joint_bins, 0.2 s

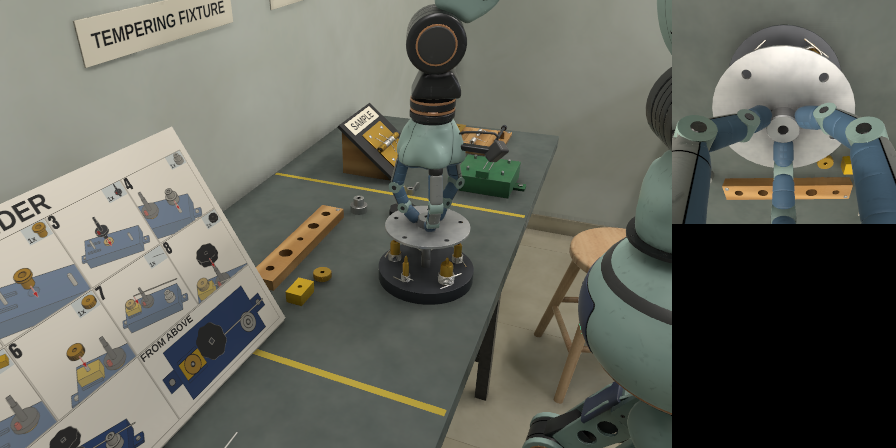R joints -16 4 136 -5 32 -39, 295 84 956, 0 -1 -100, 52 86 -1, 23, tips 0 -20 146, 16 9 146, -17 9 146. Torso joints 276. Base. Camera 78 790 1357, 40 -77 -49, -90 -44 -4

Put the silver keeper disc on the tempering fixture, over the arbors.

128 130 128 129 125 117 14 128 128 128 128 128 128 128 128 128 128 128 128 128
